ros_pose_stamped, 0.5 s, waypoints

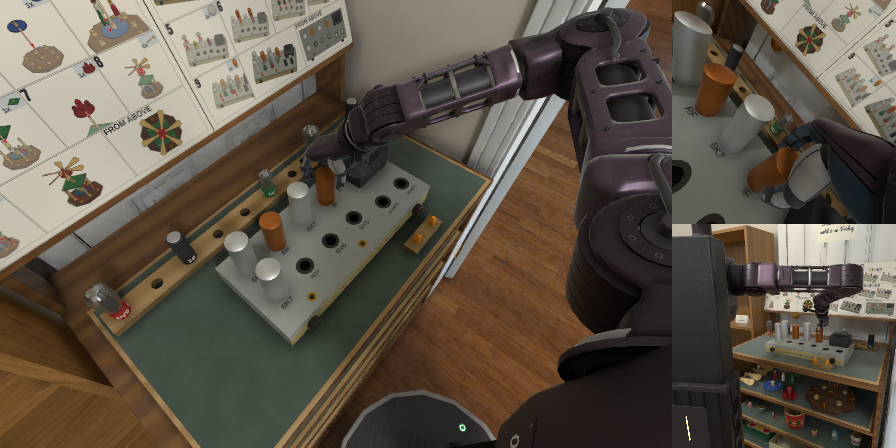R 408 -428 116, 1 1 -100, 99 -15 1, 48, tips 13 9 104, 20 69 106, 5 69 105, -8 34 52, -18 33 46. Base. Camera 255 -15 614, 17 -54 -83, -96 -29 -1
pose: {position: {x: 0.4081, y: -0.4279, z: 0.1161}, orientation: {x: -0.757, y: -0.654, z: -0.009, w: 0.002}}
gripper: {position: 0.0478}
thumb: {thumb_x: 0.0126, thumb_y: 0.0090, thumb_z: 0.1045}
index: {index_x: 0.0201, index_y: 0.0695, index_z: 0.1057}
middle: {middle_x: 0.0048, middle_y: 0.0695, middle_z: 0.1055}
ring: {ring_x: -0.0081, ring_y: 0.0335, ring_z: 0.0518}
little: {little_x: -0.0182, little_y: 0.0333, little_z: 0.0460}
base: {forward: 0.0000, left: 0.0000, turn_left: 0.000}

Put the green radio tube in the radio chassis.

pose: {position: {x: 0.4126, y: -0.4287, z: 0.1393}, orientation: {x: -0.752, y: -0.659, z: -0.010, w: 0.000}}
gripper: {position: 0.0482}
thumb: {thumb_x: 0.0128, thumb_y: 0.0088, thumb_z: 0.1045}
index: {index_x: 0.0201, index_y: 0.0700, index_z: 0.1057}
middle: {middle_x: 0.0048, middle_y: 0.0699, middle_z: 0.1054}
ring: {ring_x: -0.0081, ring_y: 0.0335, ring_z: 0.0547}
little: {little_x: -0.0179, little_y: 0.0324, little_z: 0.0495}
base: {forward: -0.0001, left: 0.0000, turn_left: 0.000}
